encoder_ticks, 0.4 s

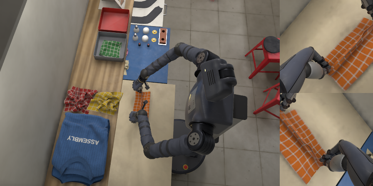R joints 29 42 -70 73 54 -37 10, 441 -249 53, -31 -5 -95, 86 42 -30, 0, tips 13 46 123, 25 48 125, 3 52 127, -13 47 122, -28 49 109. L joints 41 11 -95 68 27 -51 74, 417 -24 52, -31 -3 -95, -94 18 30, 0, tips 11 -43 124, 19 -51 126, 4 -53 127, -13 -47 122, -28 -49 109. Torso joints 931. Base. Camera 325 503 1784, 6 -39 -92, -98 -19 1
2382,2522,1250,2883,2659,1631,2165,0,13,46,123,25,48,125,3,52,127,-13,47,122,-28,49,109,2511,2168,966,2826,2351,1466,2885,0,11,-43,124,19,-51,126,4,-53,127,-13,-47,122,-28,-49,109,931,0,0,2048

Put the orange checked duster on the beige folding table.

2404,2485,1242,2819,2694,1611,2125,0,18,65,115,20,36,120,5,41,122,-13,47,122,-28,50,109,2526,2146,956,2760,2420,1500,2838,0,18,-65,115,19,-36,120,5,-43,122,-13,-48,122,-28,-50,109,931,0,0,2048
